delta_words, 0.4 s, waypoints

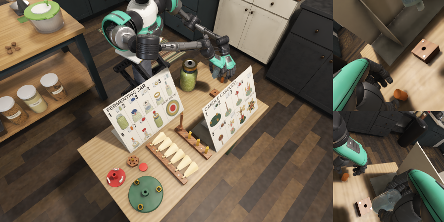R 284 841 859, 0 100 0, 99 0 -11, 29, tips 15 25 124, 22 70 126, 3 69 126, -12 63 122, -28 64 109. L 378 972 963, 0 100 0, -48 0 88, 34, tips 15 -22 124, 21 -71 125, 4 -71 125, -12 -72 121, -27 -74 109. Base. Camera 1040, -1 82 57, 100 1 0

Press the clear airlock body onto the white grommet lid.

R left 106 up 103 away 44 cw 16 close 15t504535487i499476492m501487496 L right 0 close 1t500500500i500500500m500500500r500500500l500500500 B500500500
